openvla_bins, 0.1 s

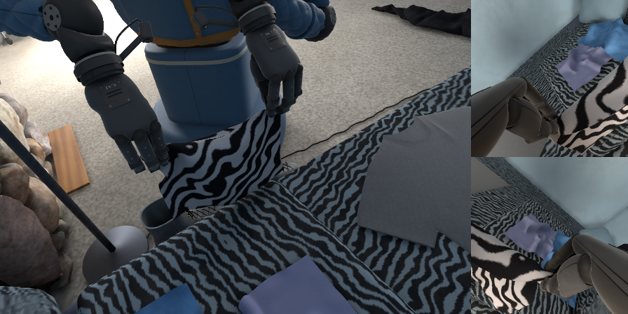R -129 0 457, 12 70 70, 52 56 -65, 1, tips 16 36 125, 24 54 125, 6 53 127, -13 48 121. L 70 -94 529, 12 70 70, -50 -57 66, 0, tips 15 -37 124, 24 -52 125, 6 -52 125, -13 -48 121. Camera 826, -12 -70 -70

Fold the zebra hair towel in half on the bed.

128 128 128 128 128 128 0 128 128 128 128 128 128 128 128 128 128 128 128 128 128 128 128 128 128 0 128 128 128 128 128 128 128 128 128 128 128 128
